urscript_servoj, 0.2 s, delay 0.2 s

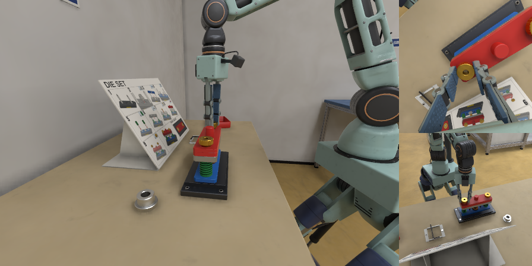R joints 35 17 31 98 -9 67 -148, 487 -70 141, 1 0 -100, 54 84 0, 33. Torso joints 253. Base. Camera 565 467 272, -7 -95 -30, -100 7 -1
servoj([0.6035, 0.2955, 0.5477, 1.7138, -0.1647, 1.1729, -2.5831])
rq_move(194)
set_torso([0.253])
set_base([0.000, 0.000, 0.0000])

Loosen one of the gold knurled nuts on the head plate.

servoj([0.6035, 0.2962, 0.5473, 1.7159, -0.1650, 1.1698, -2.5882])
rq_move(174)
